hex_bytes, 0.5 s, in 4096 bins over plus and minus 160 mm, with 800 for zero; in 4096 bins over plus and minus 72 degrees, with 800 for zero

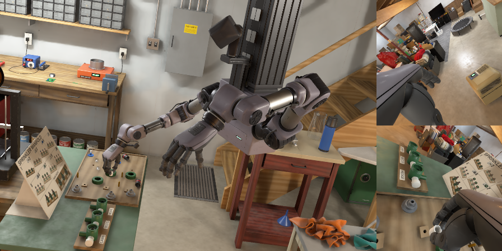R -232 1044 1915, 1 100 0, -63 0 -78, 11, tips 15 33 124, 22 59 125, 5 59 126, -12 43 55, -28 40 51. L 68 513 1023, 0 100 0, 86 0 51, 96, tips 15 12 123, 26 -105 124, 5 -106 125, -16 -106 122, -40 -102 103. Base. Camera 1148, 6 36 93, 99 -16 0

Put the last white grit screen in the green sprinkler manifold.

C4ED447CA800800800FFF800800800800800800800800800800800800800800800800800800800800800000800800800800800800800800800800800800800800800800800800
